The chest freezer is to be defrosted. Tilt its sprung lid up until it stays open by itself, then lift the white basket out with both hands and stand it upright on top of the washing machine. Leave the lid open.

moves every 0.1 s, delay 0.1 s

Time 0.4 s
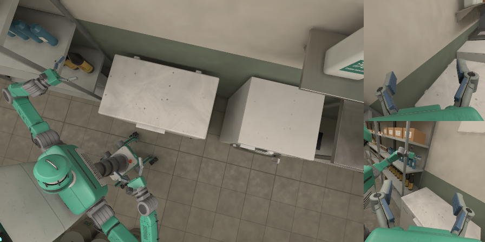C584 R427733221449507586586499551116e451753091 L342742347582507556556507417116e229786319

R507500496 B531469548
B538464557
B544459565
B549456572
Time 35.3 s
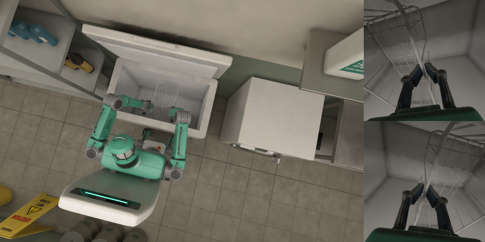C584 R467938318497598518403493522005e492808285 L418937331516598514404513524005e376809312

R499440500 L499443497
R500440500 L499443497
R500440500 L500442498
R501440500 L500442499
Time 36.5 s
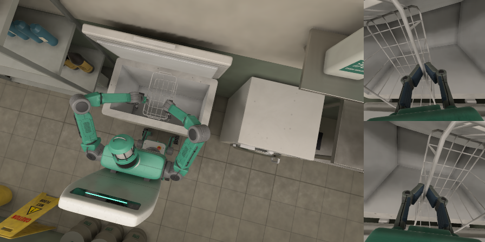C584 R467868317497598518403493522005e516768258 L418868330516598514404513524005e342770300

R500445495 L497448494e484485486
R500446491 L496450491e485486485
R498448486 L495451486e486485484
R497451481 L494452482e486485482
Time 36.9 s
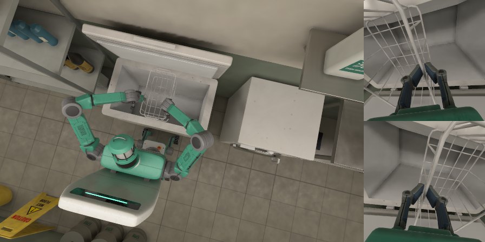C584 R467848315496598518403492522005e520761248 L417847327517598514404513524005e335762294

R496451478 L493453479e486484481
R496453478 L493456478e487486482
R497461482 L494464482e490490485
R499472487 L495474487e494494490
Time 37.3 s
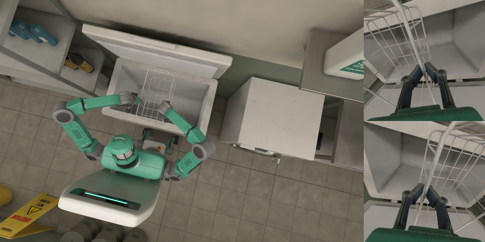C584 R464829306496598518403493522005e522754237 L415829319517598514404513524005e328756286

R500484493 L497486494
hold
L498499500
hold
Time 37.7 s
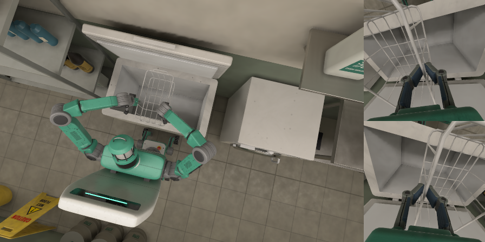C584 R464825304496598518403492522005e522753233 L415824316517598514404513524005e326754282

hold
B500497500
R502497499 B500493500
B499487500
B499482500
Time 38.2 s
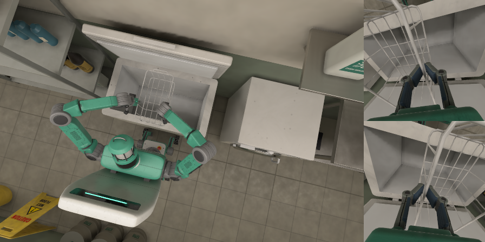C584 R464824304496598518403493521005e523753233 L415824316517597514404514524005e327754282

B499477500
B499472500
B498468500
B498463500
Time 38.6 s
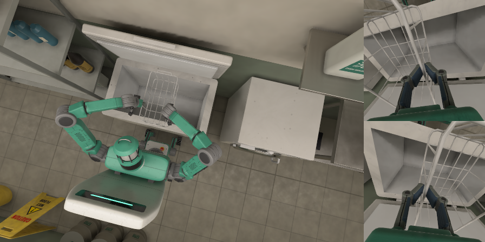C584 R473825301496598518403492521005e533753230 L424824314517598514404514524005e336754280

B497459500
B497454500
B497450499
B497446499
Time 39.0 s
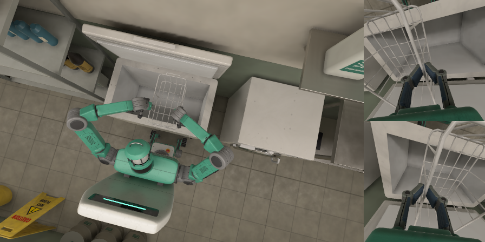C584 R489825296496598518403492521005e548753225 L440824309517598514404514524005e352754275

B497443500
B497439500
B496435500
B496432500
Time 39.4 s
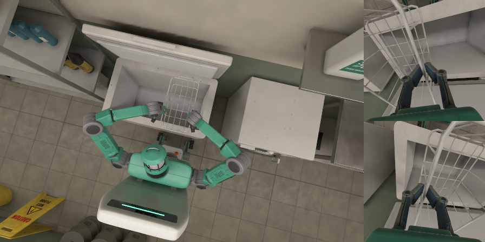C584 R512825290496598518403492522005e571753219 L462824302517598514404514524005e375754269

B496430500
B496428499
B496426499
B496424500
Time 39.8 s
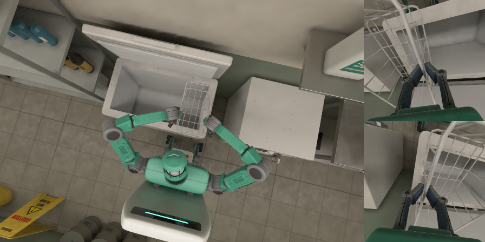C584 R539825282496598518403492522005e598753210 L490824294517598514404514524005e402754260

B496423500
B495422500
B495421499
B495420500
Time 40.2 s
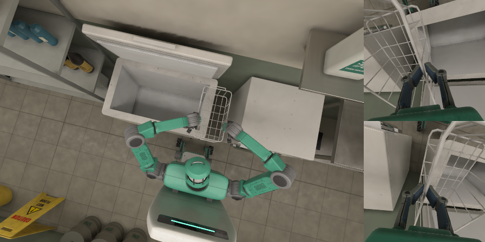C584 R570825273496598518403492522005e629753201 L521824285517598514404514524005e433754252

B496421500
B496421500
B495422499
B495423499
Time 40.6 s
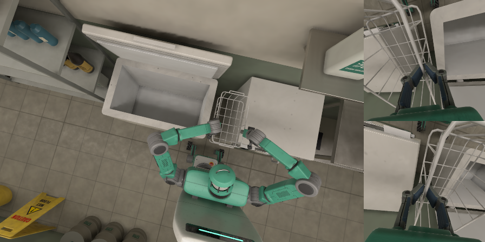C584 R602825263496598518403492522005e660753192 L552824276517598514404514524005e464754242

B496425499
B496427500
B496429500
B496431500
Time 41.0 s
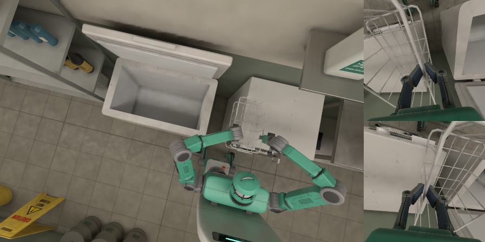C584 R632825254496598518403492522005e690753183 L583824267517598514404513524005e494754234

B496433500
B496436500
B497440499
B497443499
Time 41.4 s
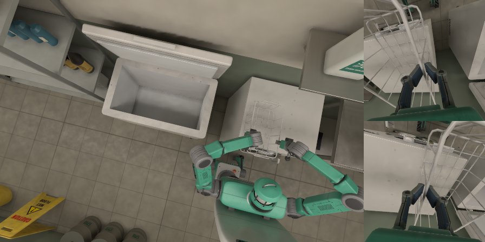C584 R659825246496598518403492522005e717753175 L609824259517598514404513524005e521754225

B497447500
B497451500
B497456500
B498460500
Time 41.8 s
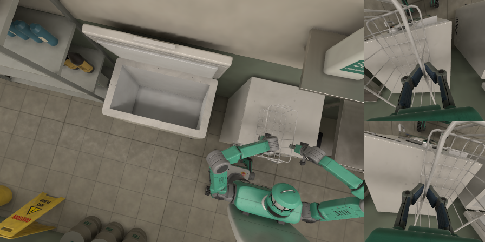C584 R680825240496598518403492522005e738753169 L631824252517598514404513524005e542754219

B498464500
B498469500
B498474500
B499479500
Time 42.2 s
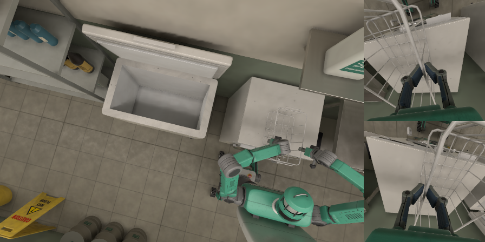C584 R695825235496598518403492522005e752753164 L646824248517598514404513524005e556754215

B499484500
B500489500
hold
hold
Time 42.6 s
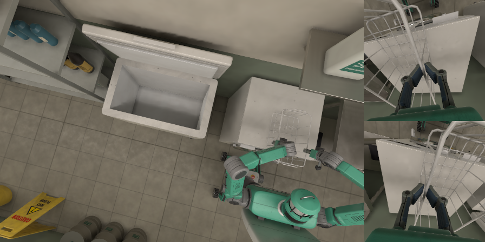C584 R702825233496598518403492522005e759753162 L653824246517598514404513524005e563754213

hold
hold
hold
hold
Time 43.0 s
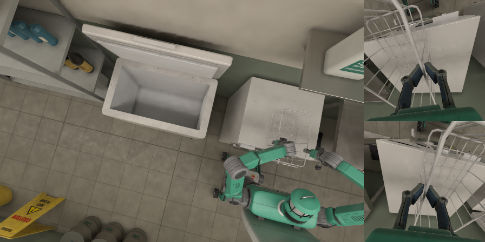C584 R701824233496598518403492522005e759752162 L652824246517598514404514524005e563754213

R501499500500500500500 L501498500500500500500
R501499506 L501498506
R503500515 L503500515
R506501528 L506503529
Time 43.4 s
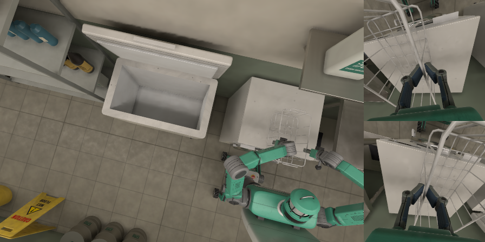C584 R702825234496598518403492522005e760753163 L652824247517598513404514524005e564754214

R509502539 L509504539
R511503545e491513528 L511504545e520515520
R511504546 L510505546e522516519
R509505541 L509507542e521517519
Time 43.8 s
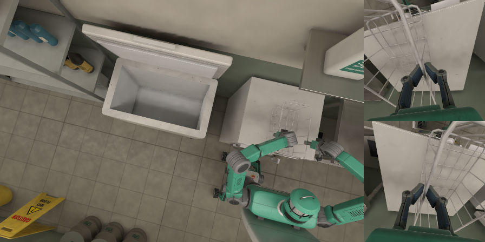C584 R705827249496599517403493521005e757758173 L656826262517598512404514524005e569759221

R508507537 L508509537
R507511529 L506512530
R505512522 L505513522
R503511511 L503512512
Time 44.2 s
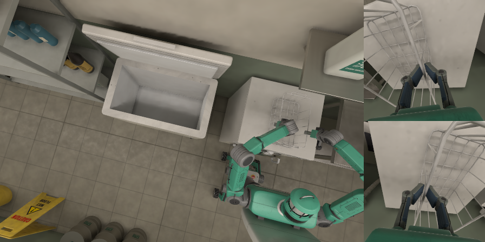C584 R708831265496598517403492521005e754764183 L659830278517598513404514524005e577766228

R501508504 L501510504
R500505499 L500506499
R499502498 L499504498
hold
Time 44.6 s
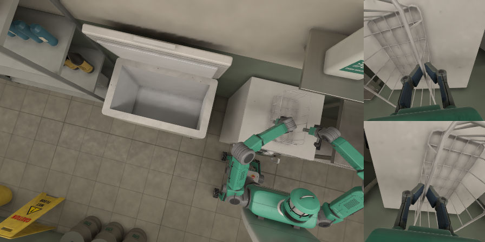C584 R709836269496598519403492521005e753767186 L660835281518597514404514524005e578769230

hold
R500498499
R500498499499501501500
R500499499500501500540 L500500499499500500540
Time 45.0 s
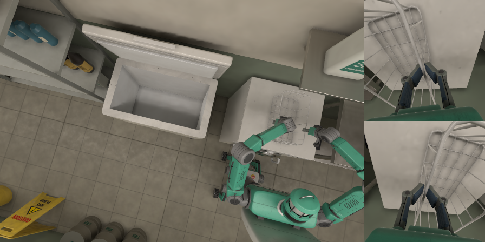C584 R709836269496598519403492522005e753767186 L660836282518597514404514525005e578769230

R500498499500501500540 L500500499499500500540
R500498499499501500540 L499499498499500500540
R499497499499500500540 L499499498500500500540
R499498498500500500540 L500498499500500500529
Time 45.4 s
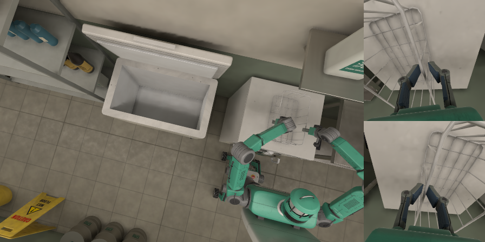C584 R709836269496598518403492522019e754767186 L660836281518597514404514525034e578769231

hold
L499497499
R500494498 L498494498
R500487497 L497488497
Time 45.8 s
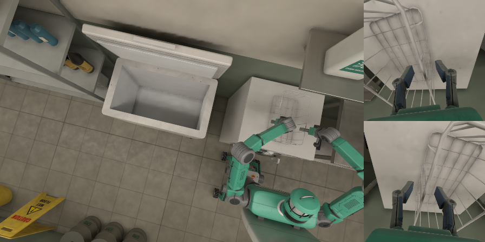C584 R709836269496598519403492522049e754767186 L660836281518597514404514525050e578769231

R501477493500500501500 L495478494
R502470488501500502540e504490487 L492469490501499498540e491488490
R504466479504501504540 L487465483502498495540
R505465470507501506540 L482465475503498492540
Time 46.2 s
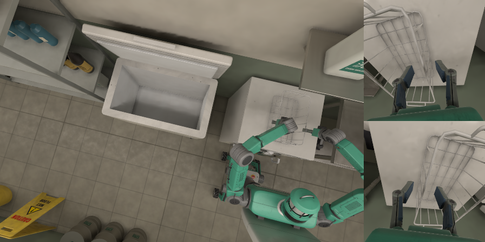C584 R710827266494598520403490522049e755764183 L657827279519597515404515524050e575766228

R506466461509501509540 L478466468504497490540
R507467458510501511540 L476467465505497488540
R508469458511501512540 L476469466505497488540e452490472
R507472462510501511527 L478472469504497489526
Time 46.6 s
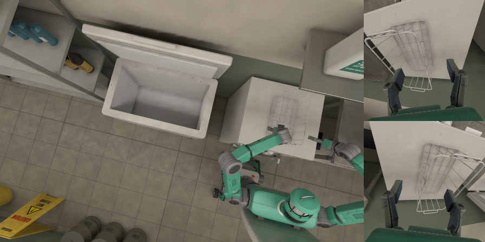C584 R713813250482593533406474521092e768759165 L648814266533592522407528522090e557760218

R505479471507501508500 L483479476502497492500
R503486482504501505500 L489486485501498495500
R501493492e504501491 L495493494
Re500499498 L498497498500500499500
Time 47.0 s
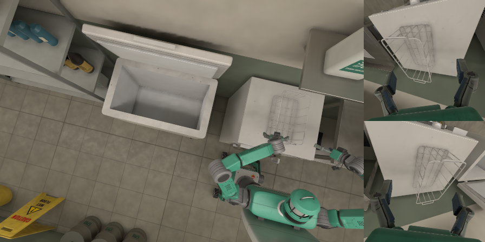C584 R715806240473587542409463520116e779761149 L642806257541587527409537519116e543758208

hold
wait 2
R500499499 L500499499
R499499500 L499499500
L499500500
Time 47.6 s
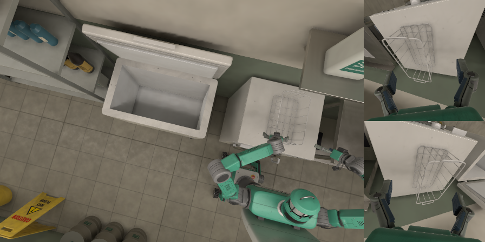C584 R715806240473587542409463520116e779761148 L642806257542587527409538519116e542758208

R499499500
hold
hold
hold
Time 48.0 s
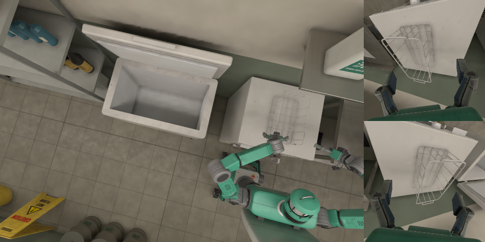C584 R715806240473587542409463520116e779761149 L642806258542587527409538519116e542758208

hold
hold
hold
hold
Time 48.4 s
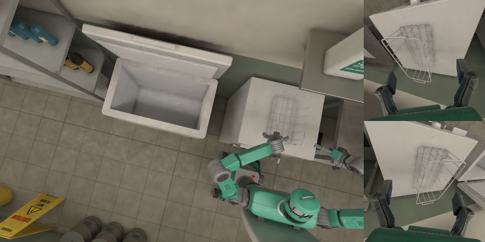C584 R715806240473587542409463520116e779761149 L642806258542587527409538519116e542758208

hold
hold
hold
hold
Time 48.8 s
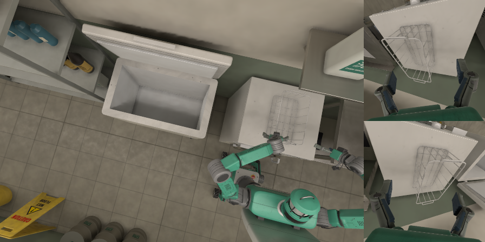C584 R715806240473587542409463520116e779761149 L642806258542587527409538519116e542758208

done
